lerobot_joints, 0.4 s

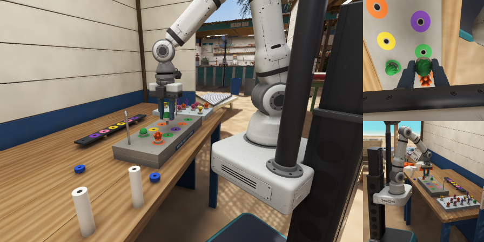R joints -52 7 128 0 45 -68, 288 297 125, 0 0 -100, -87 -50 0, 29. Torso joints 419. Base. Camera -263 633 314, 77 -56 -31, -59 -80 -2
{"j1.pos": -52.5, "j2.pos": 6.6, "j3.pos": 128.0, "j4.pos": 0.0, "j5.pos": 45.3, "j6.pos": -67.6, "grip.pos": 26, "t1.pos": 418.7, "forward.pos": 0.0, "left.pos": 0.0, "turn_left.pos": 0.0}

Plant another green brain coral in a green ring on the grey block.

{"j1.pos": -52.3, "j2.pos": 8.9, "j3.pos": 129.4, "j4.pos": 0.2, "j5.pos": 41.7, "j6.pos": -67.9, "grip.pos": 24, "t1.pos": 418.6, "forward.pos": -0.3, "left.pos": 0.0, "turn_left.pos": 0.0}
